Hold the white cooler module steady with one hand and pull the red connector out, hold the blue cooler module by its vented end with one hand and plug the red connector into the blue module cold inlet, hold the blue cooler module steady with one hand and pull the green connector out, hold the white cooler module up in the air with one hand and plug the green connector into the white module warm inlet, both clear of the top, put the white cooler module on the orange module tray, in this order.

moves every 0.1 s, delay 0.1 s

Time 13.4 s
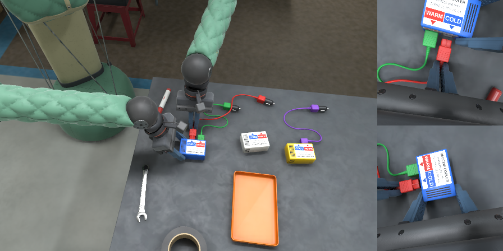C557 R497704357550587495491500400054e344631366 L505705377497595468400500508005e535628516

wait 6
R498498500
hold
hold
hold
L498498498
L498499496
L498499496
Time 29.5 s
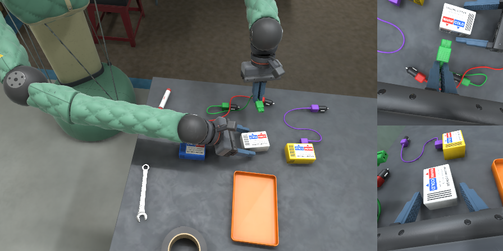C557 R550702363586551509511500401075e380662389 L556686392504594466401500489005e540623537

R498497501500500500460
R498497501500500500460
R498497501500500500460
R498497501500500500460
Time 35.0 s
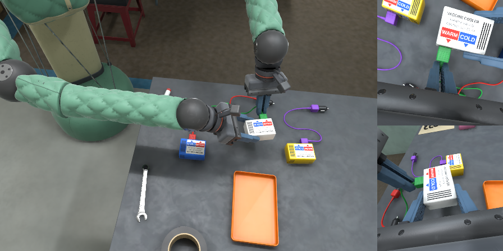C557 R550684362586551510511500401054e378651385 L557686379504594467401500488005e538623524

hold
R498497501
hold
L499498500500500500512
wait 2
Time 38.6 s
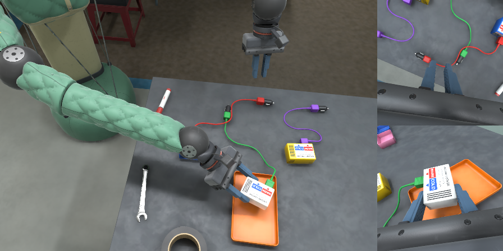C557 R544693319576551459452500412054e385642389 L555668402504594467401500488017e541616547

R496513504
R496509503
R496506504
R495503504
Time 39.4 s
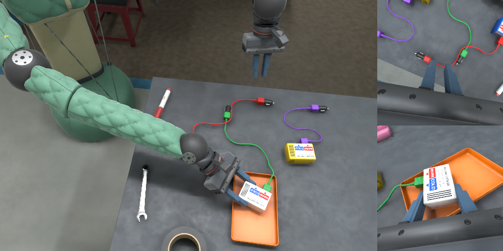C557 R544701319576551459452500412054e387647391 L555668402504594467401500488017e541616547

R496498503500500500508
hold
hold
R495496504
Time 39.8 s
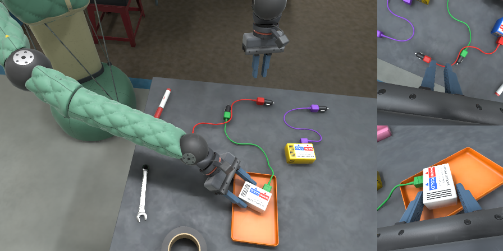C557 R545702319576551459452500412062e388647391 L555668402504594467401500488017e541616547

hold
hold
hold
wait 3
R496494504
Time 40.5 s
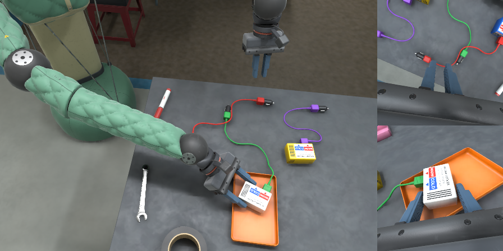C557 R544702319576551459452500412062e387647391 L555668402504594467401500488017e541616547

R496490504
R496481503
R495471503
R495462504
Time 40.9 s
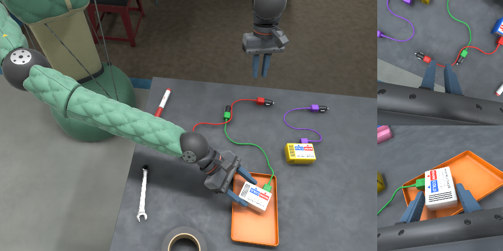C557 R545698319576551459452500412062e387645390 L555668402504594467401500488017e541616547

R494456504
R488457507
R481459511
R474468514e476483483
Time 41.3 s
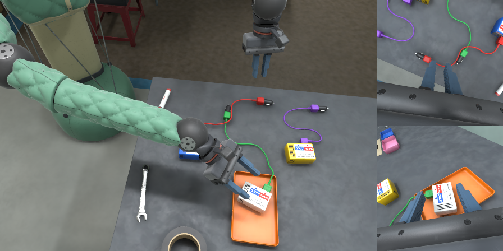C557 R542681320576551459452500412062e381635384 L555668402504594467401500488017e541616547

R471478516500500500500 L498497500
R478489512
R488496508500500500500
hold
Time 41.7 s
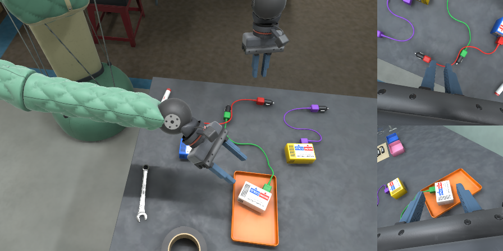C557 R532671325576550458452499412062e366628375 L554667402504594467401500488017e541616547

L500499501
R498499502
hold
L497497500
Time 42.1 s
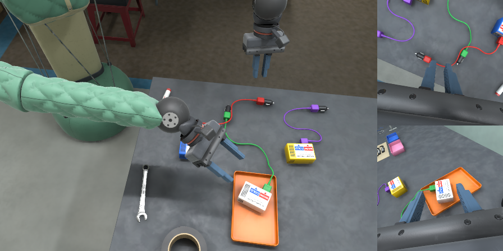C557 R532671326575550458452499412062e365628374 L555668402504594467401500488017e541616547

R498499501
hold
R498500501
hold
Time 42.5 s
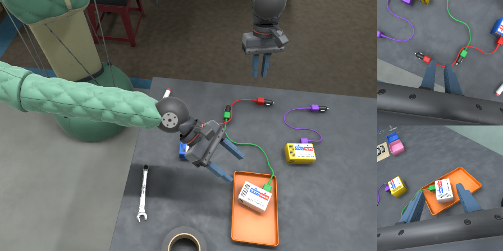C557 R531672326576550458452499412062e365628374 L554668402504594467401500488017e541616547

hold
hold
hold
hold
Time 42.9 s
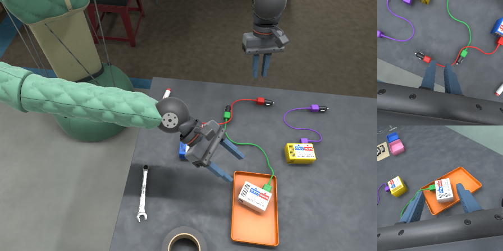C557 R531672326576550458452499412062e365628374 L555668402504594467401500488017e541616547

hold
hold
hold
hold
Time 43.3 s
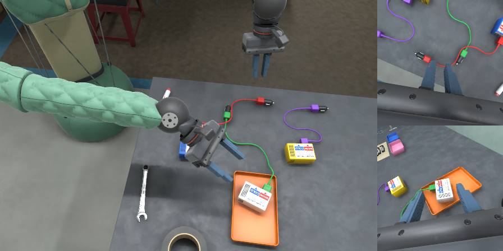C557 R531672326576550458452499412062e365628374 L555668402504594467401500488017e541616547

done
